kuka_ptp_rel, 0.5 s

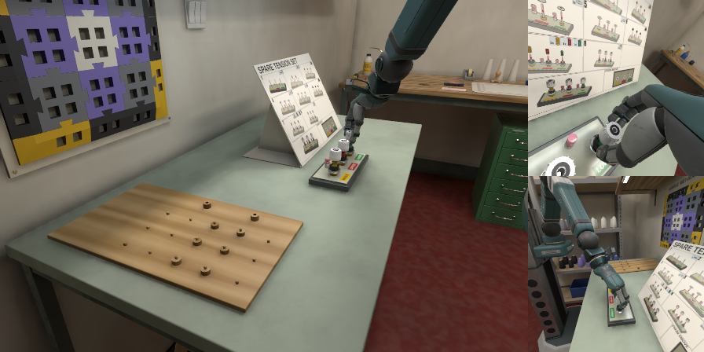R joints 59 46 96 -1 16, 407 -536 83, 16 5 -99, 31 -95 0, 37, tips 15 21 125, 23 73 126, 6 73 125. Torso joints 655. Base. Camera 316 395 375, 32 -85 -42, -93 -36 0

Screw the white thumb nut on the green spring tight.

PTP_REL {A1 -0.73, A2 3.84, A3 -12.79, A4 21.01, A5 -11.66}
GRIP(35.9)
SET_thumb({thumb_x 0.2, thumb_y 1.2, thumb_z 0.0})
SET_index({index_x -0.2, index_y -0.8, index_z -0.9})
